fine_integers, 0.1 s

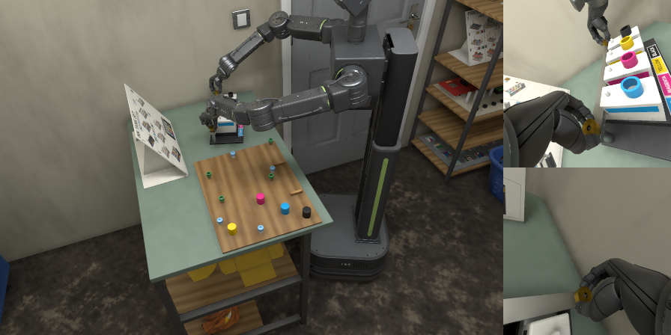R 669 -287 96, 0 0 -100, 82 -58 0, 20, tips 11 23 104, 21 54 105, 6 58 106, -9 36 47, -18 35 42. L 638 -3 95, 0 0 -100, -72 70 0, 21, tips 13 -22 104, 19 -54 106, 4 -55 106, -8 -36 47, -18 -35 43. Base. Camera 230 1324 1127, 13 -71 -69, -99 -11 -7
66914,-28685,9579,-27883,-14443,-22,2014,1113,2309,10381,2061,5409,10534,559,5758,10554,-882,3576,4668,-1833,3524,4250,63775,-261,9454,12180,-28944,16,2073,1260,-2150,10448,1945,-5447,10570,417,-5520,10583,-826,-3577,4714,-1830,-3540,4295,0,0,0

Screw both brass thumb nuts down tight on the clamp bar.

66690,-28782,9655,-27942,-14328,38,524,1530,4272,9696,1813,4207,10129,467,4427,10044,-901,3597,4637,-1801,3522,4249,63790,-87,9558,12167,-28967,-7,616,1080,-4375,9654,1781,-4201,10174,485,-4241,10098,-834,-3596,4709,-1803,-3546,4296,16,6,-1
